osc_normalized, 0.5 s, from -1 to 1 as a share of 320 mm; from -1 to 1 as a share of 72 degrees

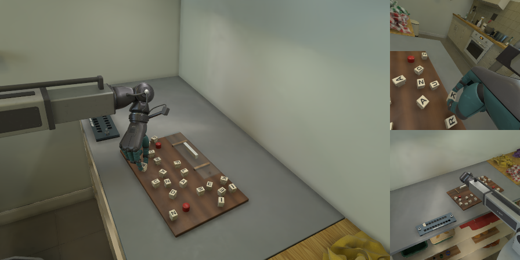R 594 -230 68, 10 -22 -97, -91 -42 0, 1, tips 15 35 121, 16 68 123, 6 33 80, -8 30 72, -17 30 63. Base. Camera 217 -823 654, 60 59 -54, 72 -69 6

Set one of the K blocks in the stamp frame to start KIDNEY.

[0.052, 0.430, 0.029, 0.001, 0.004, 0.505, 1.00, 0.000, 0.000, 0.000, 0.000, 0.000, 0.000, 0.004, -0.006, -0.019, 0.001, -0.002, -0.018, -0.001, 0.003, -0.014, 0.000, 0.000, 0.000]
